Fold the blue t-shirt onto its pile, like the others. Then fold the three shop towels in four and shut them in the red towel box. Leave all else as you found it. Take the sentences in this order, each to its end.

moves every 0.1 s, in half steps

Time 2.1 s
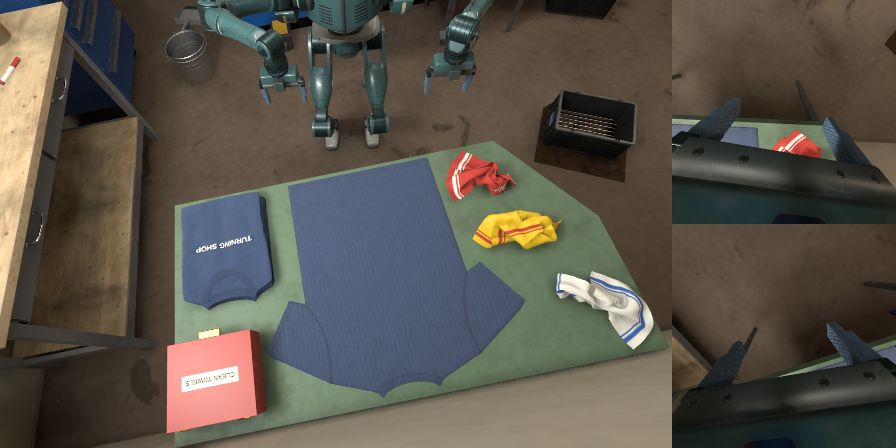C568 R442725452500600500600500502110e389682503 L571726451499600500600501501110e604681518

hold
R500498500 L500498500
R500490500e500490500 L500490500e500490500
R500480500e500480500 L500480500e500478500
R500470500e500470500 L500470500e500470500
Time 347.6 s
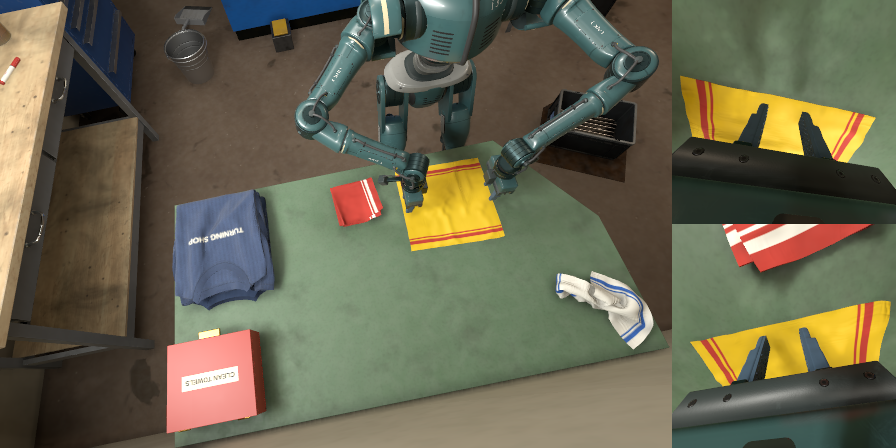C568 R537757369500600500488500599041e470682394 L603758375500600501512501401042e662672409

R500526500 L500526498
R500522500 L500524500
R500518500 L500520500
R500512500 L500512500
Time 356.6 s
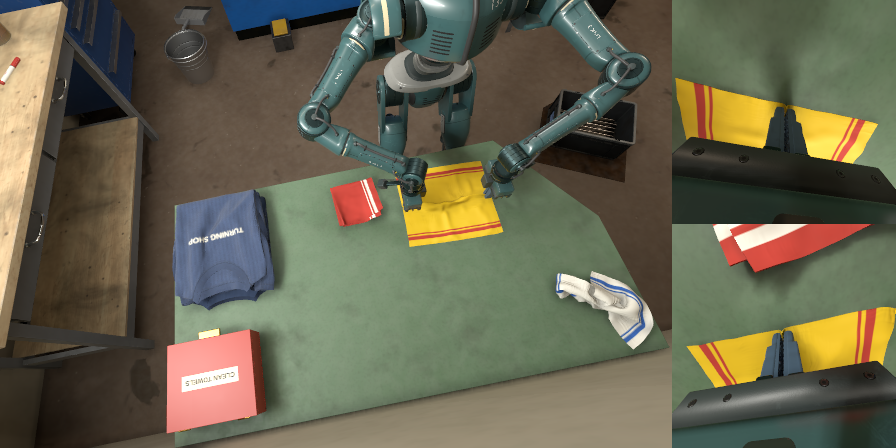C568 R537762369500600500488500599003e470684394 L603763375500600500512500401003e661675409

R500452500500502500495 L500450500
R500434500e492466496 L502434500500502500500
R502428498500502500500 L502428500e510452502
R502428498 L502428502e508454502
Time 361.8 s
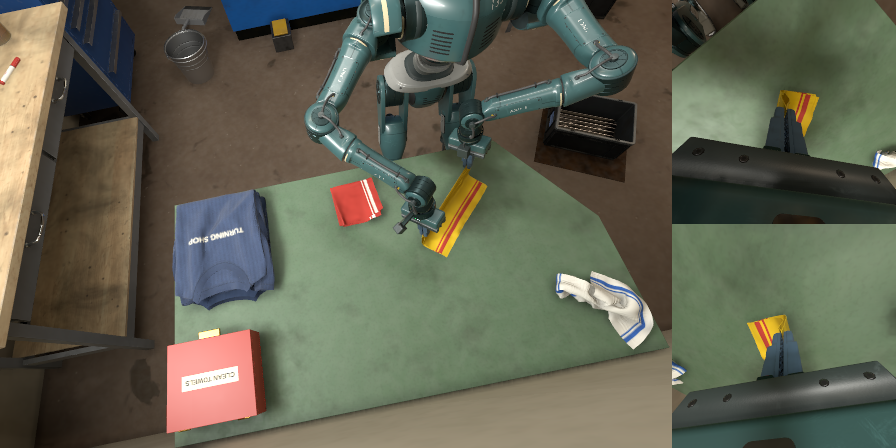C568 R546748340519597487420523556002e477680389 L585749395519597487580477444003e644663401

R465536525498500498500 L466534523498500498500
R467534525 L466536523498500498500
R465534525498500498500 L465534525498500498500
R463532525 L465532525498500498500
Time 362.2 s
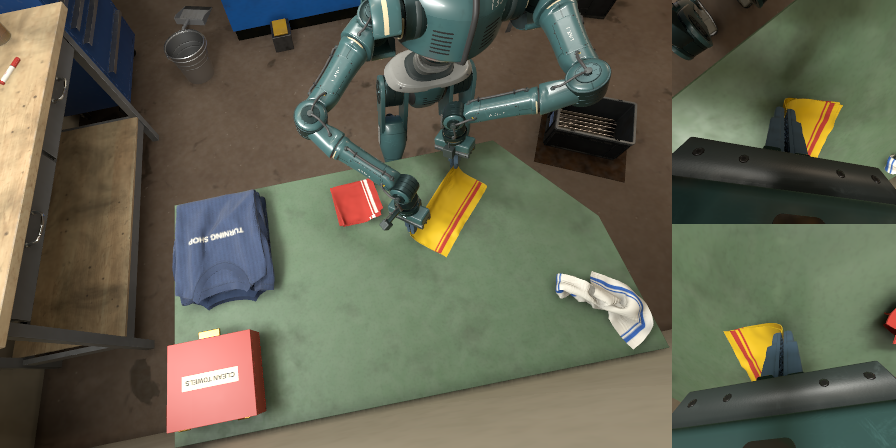C568 R538756346521597486421525556002e469682395 L577757400520597485579475444003e634670400

R461532527498500498500 L463530527
R463528525 L463528527
R470520521 L470522521
R478514514 L480514514
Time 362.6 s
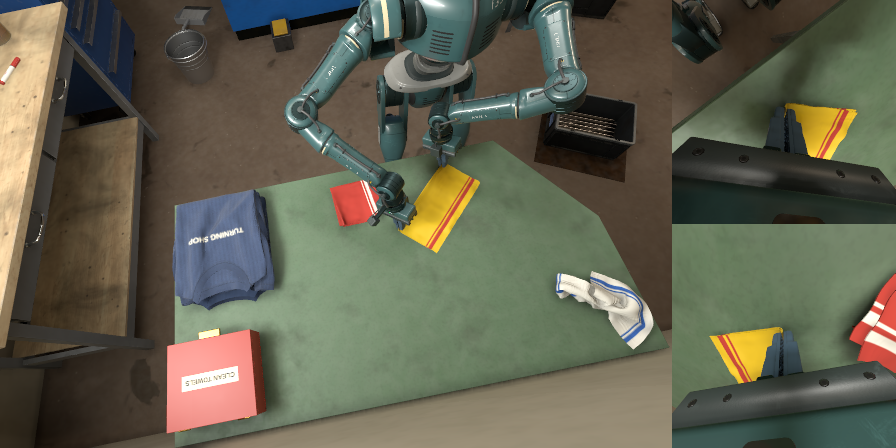C568 R531761351521597485421526556002e462684400 L570762405521597485579475444003e625676400

L490506508500500500500
hold
R500500500
hold
R500500500500500500510 L500500500500500500504
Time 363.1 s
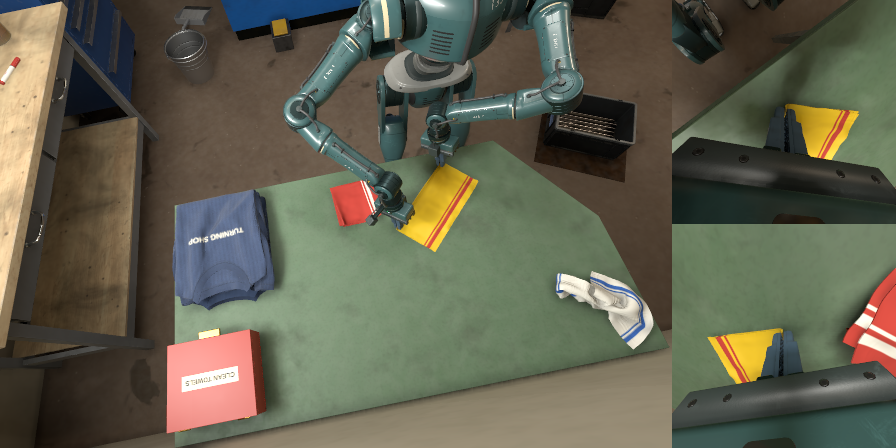C568 R530762351521597485421526556002e462684401 L569763406521597485579474444003e624677400

R500500500500500500505
R498500500500500502512 L500500500500500500511
R496500502502498502500 L498500502502500502500
R496500504502498502515 L494500504502500504512
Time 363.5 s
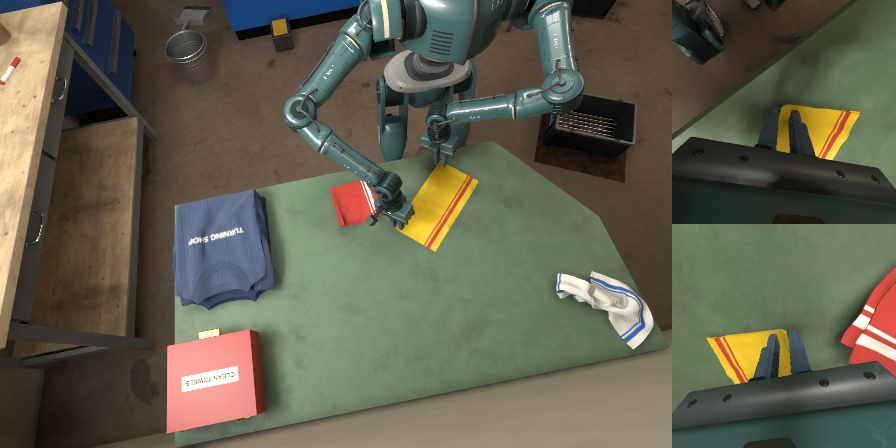C568 R530762351521597486421525556014e462684401 L569763406520597486579475444014e624677400

R494498504502500504500 L492500504502500504500
R490498506502502504512 L490498506502500502511
R490498508502500504500 L490498506502500502500
R488494508504500504505e496490500 L486494508504500504506
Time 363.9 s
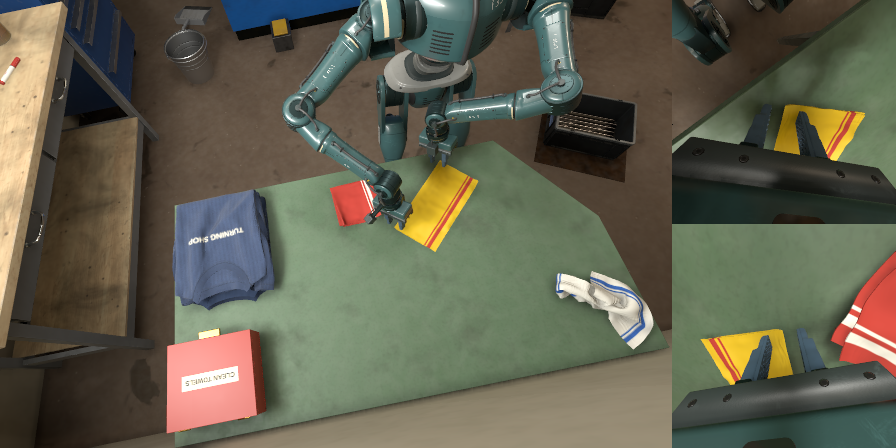C568 R528762353518598488420521556038e461683401 L567762408518598487580478444038e624677400

R482476510508500510500e496478496 L480476514508500510500
R476458515510502516500 L478456516510502516500e520482498
R482452518510510514500 L486452508510510516500e528474497
R490458520510520508500 L496458498508520512500e534472497
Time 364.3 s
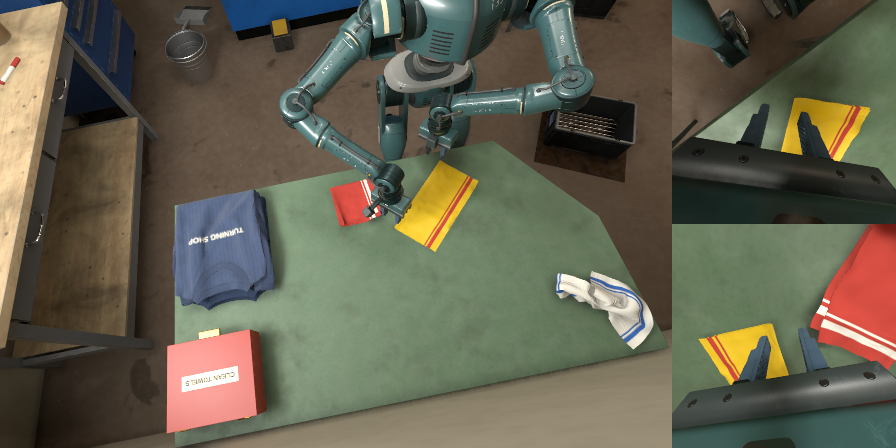C568 R524753357508599494422510562039e460678401 L563754410507600494578491438039e627674400

R496466522510528502500 L510466484504528508500
R501470524508534500503 L521472468502534506503
R505474526506536498500 L531474453502536506500
R507478526506536498500 L537476445502538506500
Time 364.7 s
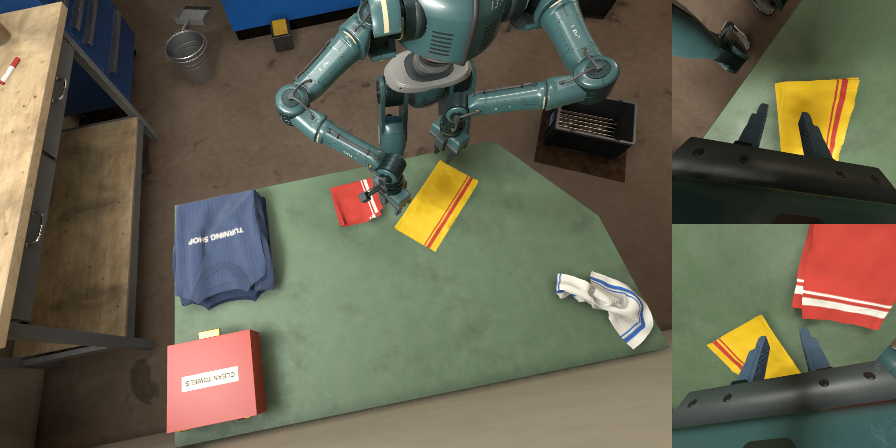C568 R524747361507600497437507578042e458676402 L567748403501600495563495422042e637668400

R509480526506536498500 L541480439502538506500
R511482526506536498500 L541484435502536506500
R511486526506536500500 L537486435502536506500e542484511
R513488524506538498500 L533488439502538504500
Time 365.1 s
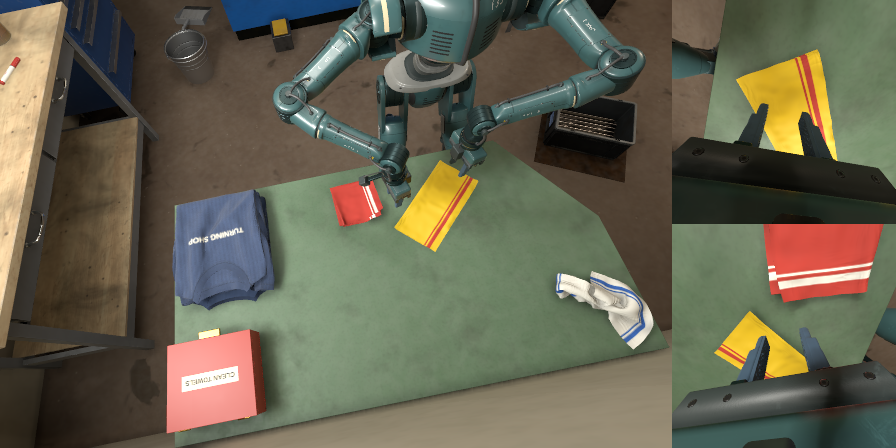C568 R526743368508600500465503594042e457675403 L577744388494600497536499407042e649665403

R514492522506538498500 L527492445500538504500
R514498520506536498500 L517496452500538506500
R518500518504536496500 L509498458502538506500
R520500516500536496500 L505500462502538504500
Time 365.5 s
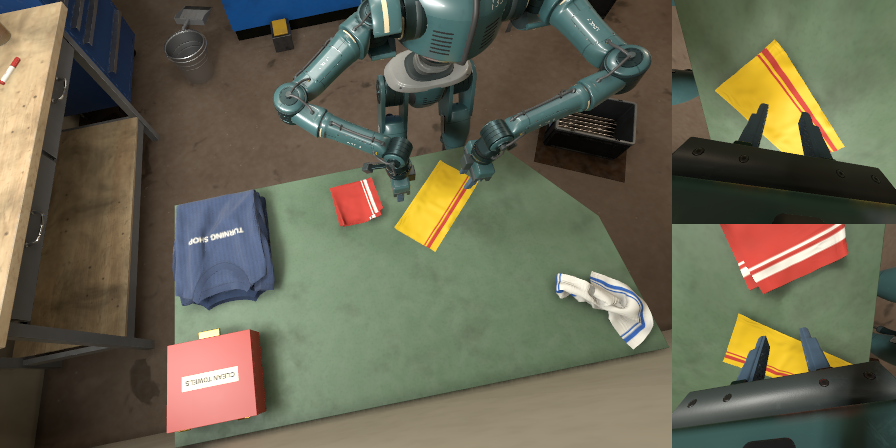C568 R530742372510600500493500600042e457676403 L580743377490599500508501400042e652665404

R522498516500536494500 L499500464500538504500
R526498515500536494500e504500496 L497500466500536506500
R530500513498538494500e510502492 L495500468502536506500
R534500513498538494503e516504488 L493500468502538504500
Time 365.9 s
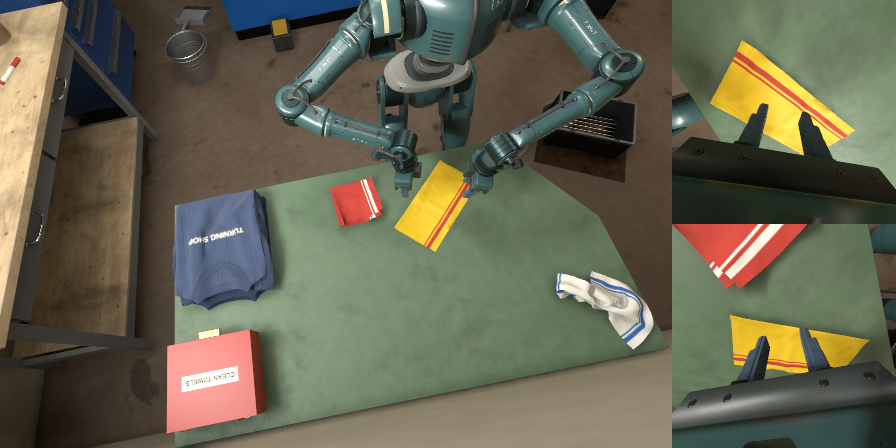C568 R535742375513599496517501598042e458677402 L580743370487599504483501401042e650668403

R538500515500536494500e518510486 L489500470500538504500
R538500513500536494500 L485500470500538506500
R542500513500536494500 L483500472500536506500
R542500511500536494500 L481500476500534504500
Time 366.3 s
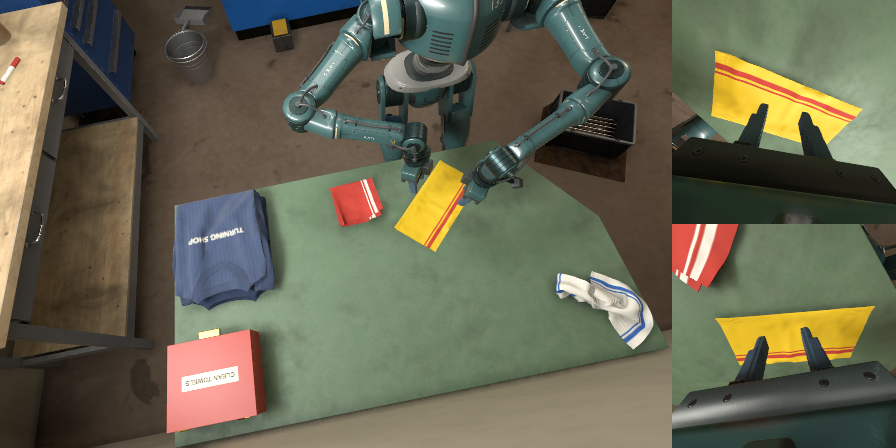C568 R545742378515598491547500588045e462679399 L577743363485598509453501412042e645671402

R534500507500528496500 L482498482500528504500
R522500506500520498500 L486500488500520502500
R512500504500510498500 L494502494500510502500
hold
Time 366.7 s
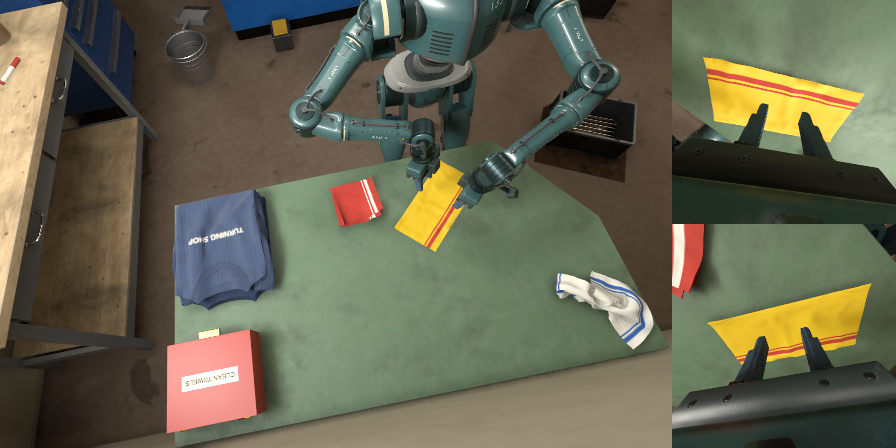C568 R549742379516598489558500582045e466681396 L574743361484598511442500418042e640673401

L500500500500500500500
L500498500
hold
hold
hold
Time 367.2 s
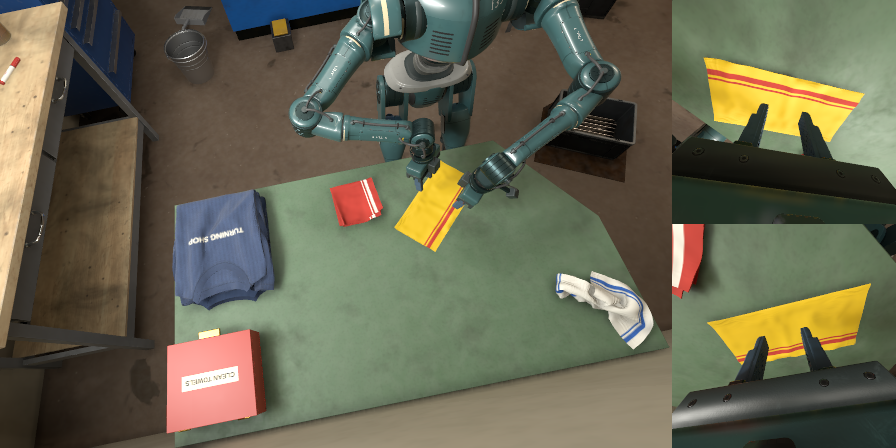C568 R549742379516598489557500582045e466681396 L574743361484598511442500418042e640673401

R500512500 L500512498e494500498
R502526500 L500526498
R504540500 L500540498
R506550502 L500550496
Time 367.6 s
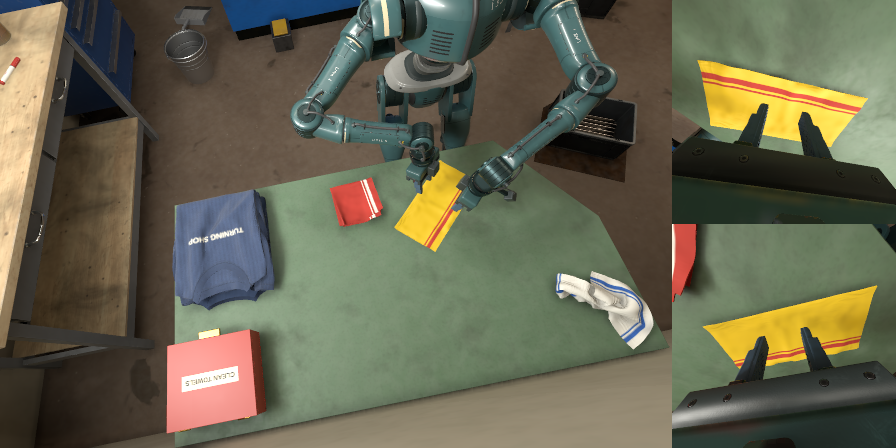C568 R549747379516598489557500582045e467684396 L574748361484598511442500418042e639675401

R506548502 L500550496
R504542502 L498544496
R500536500 L500536498
R500530500 L500530500
